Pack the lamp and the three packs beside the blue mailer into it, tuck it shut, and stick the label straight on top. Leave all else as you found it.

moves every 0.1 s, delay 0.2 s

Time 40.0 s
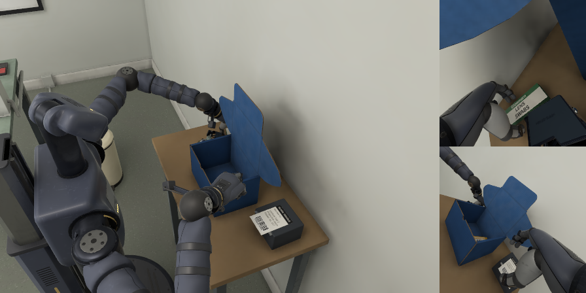C541 R510685406521593531550463578065t515506625i524586625m507587625r490540566l479539559e484681298 L518734535505598518401507489058t515489625i523417626m506417625r490460566l479461560e415671543

hold
Lt501490500i500507500m500508500
Lt501487500i500511500m500512500
Lt501487500i500511500m500512500
Lt501499500i500502500m500501500
Lt501496499i500502499m500501499r500500499l500500499
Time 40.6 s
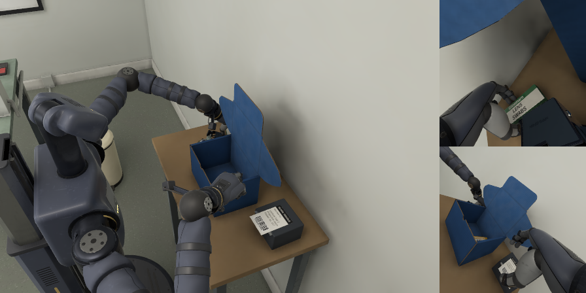C541 R510685406521593531550462578065t515506625i524586625m507587625r490540566l479539559e484681298 L518735534505598518401507489041t515481625i523425626m506426625r490460566l479461560e415671543

Lt501491498i500504499m500503499r500500497l500500497
Lt501489498i500505499m500505499
Lr500500497l501500497
Lt501490498i499506499m500506499r500500497l501499497
Lr500500497
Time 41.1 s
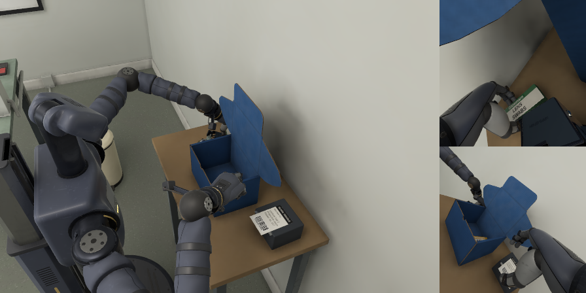C541 R510685406521593531550462578065t515506625i524586625m507587625r490540566l479539559e484681298 L518735534505598518401507489036t515478624i524427625m507427625r490460563l479461557e415671543

Lr500500497l500500498
Lt501489498i500506499r500500497l500500498
hold
L498494505
L495482513499501499500t501491499i499505500r500499498l500499499
L490470520497503497500t500493499i499504499m499504499
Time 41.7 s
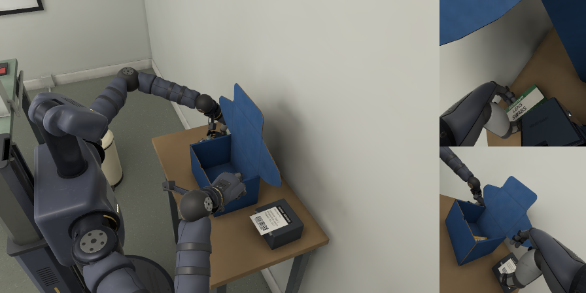C541 R510685406521593531550462578065t515506625i524586625m507587625r490540566l479539559e484681298 L518735534505598518401507489036t515478624i524428625m507428625r490460558l479460553e415671543

L484464523496504496500r500499499l500499499
L477462519495506495500r499498499l500499499
L470464510494509495500e459500506
L466468496494512495500
L465473482496515495500t501491499r500499500
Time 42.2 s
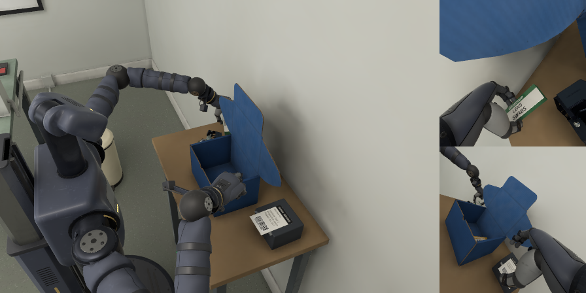C541 R510685406520593531550462578065t515506625i524586625m507587625r490540566l479539559e484681298 L511720544511599512401512495036t515479624i523428625m506428625r490459557l478459551e402670546

L466478470497516496500t501490498m500505498
L470482462498516497500t501488498i500505499
L477485457500516498500
L484486454501516499500m500505499
L492485452501516500500e505491499
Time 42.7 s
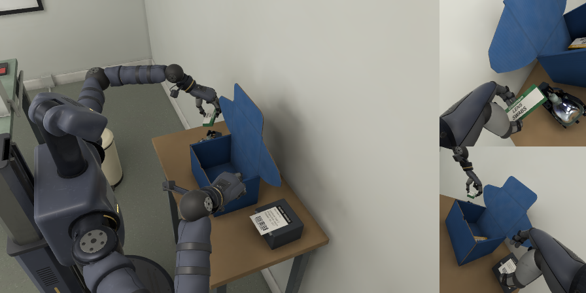C541 R510685406520593531550463578065t515506625i524586625m507587625r490540566l479539559e484681298 L494706533521598501404521520036t515479624i523428625m506428625r490457556l478458551e382674547

L500484451501516501500
L506484450502516501500t500491499i500504500m500504499
L511486450503516501500t500493499i500503500
L514489451503516501500
L517492451503515501500e540480493
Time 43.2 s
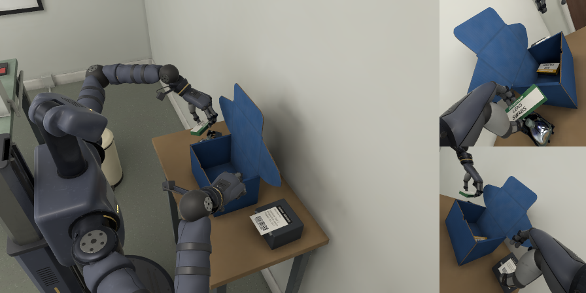C541 R510685406521593531550462578065t515506625i524586625m507587625r490540566l479539559e484681298 L491697504522598497416520550036t515479624i524428625m506428625r490457556l478458551e390668547

L519494451504514501500e544479489
L521497452504514501500e546481486
L522500452504514501500e547485483
L525500454504513500500e548488479
L525501457504512500500t500491498i499504499e546491477
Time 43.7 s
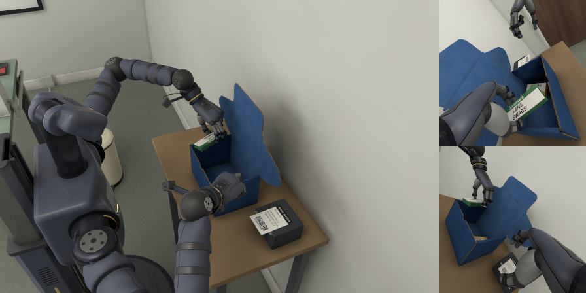C541 R510685406521593531550462578065t515506625i524586625m507587625r490540566l479539559e484681298 L499694480519598499431514571036t515479625i524428626m506428625r490457556l478458551e409659542

L524502462504511500500t500490498i499505499m500505499e541494477
L522502469503509500500t501489498e534497479
L518502476502507500500e527499482
L512501485501504499500
L506500494t501491498
